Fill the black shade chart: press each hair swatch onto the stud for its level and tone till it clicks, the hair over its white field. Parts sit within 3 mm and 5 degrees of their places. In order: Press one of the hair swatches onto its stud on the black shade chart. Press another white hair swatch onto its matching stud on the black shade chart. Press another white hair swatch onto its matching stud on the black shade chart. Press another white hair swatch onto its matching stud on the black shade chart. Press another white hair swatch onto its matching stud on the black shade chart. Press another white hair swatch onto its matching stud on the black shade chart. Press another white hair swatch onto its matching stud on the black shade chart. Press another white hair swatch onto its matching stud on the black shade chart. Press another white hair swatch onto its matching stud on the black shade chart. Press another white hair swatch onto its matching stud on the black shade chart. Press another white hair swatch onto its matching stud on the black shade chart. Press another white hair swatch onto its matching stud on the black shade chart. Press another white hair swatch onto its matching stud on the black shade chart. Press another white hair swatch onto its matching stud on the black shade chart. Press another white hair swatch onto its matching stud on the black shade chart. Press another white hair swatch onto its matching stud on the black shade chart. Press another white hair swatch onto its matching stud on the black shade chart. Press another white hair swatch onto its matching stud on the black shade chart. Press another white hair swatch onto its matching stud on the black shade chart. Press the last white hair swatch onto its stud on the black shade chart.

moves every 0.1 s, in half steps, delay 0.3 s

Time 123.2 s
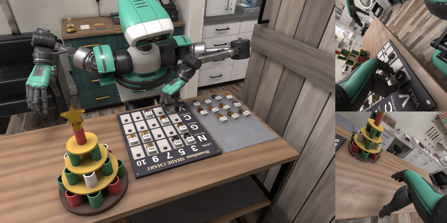C537 R390622427500600500497500400096t515488623i521606624m504606625r487607622l472604602e350596522 L503652464506598483594500533023t515473624i523435625m506435625r490457556l478458551e590609528

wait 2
L500502500t500493499i500503500m500504499
L500500500t501500500i500500501m500500501
Lt500501500i500499500m500499500
L502500501t500501500i500498500m500498500
L502498501t500502500i500498499m500498499
L500494500t500503500i500497500m500497500
L498482499502500497500t500505500i500495500m500494500r500501502l500501503
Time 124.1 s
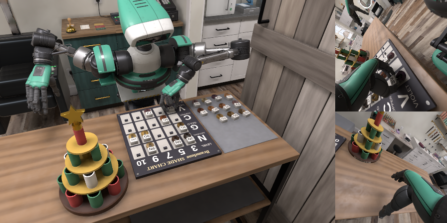C537 R390622427500600500497500400096t515488623i521606624m504606625r487607622l472604602e350596522 L502653464506598483594500533026t515475624i523434626m506434626r490457556l478458551e590610528

L500470500502500492500t500503500i500495500r500502506
L518472501504500486500r500501505l501502506
L535484504505500484500l500501504
L533496503505500487500r500502503l500500503e499488509
L522506501505498491500r500502503l500500502
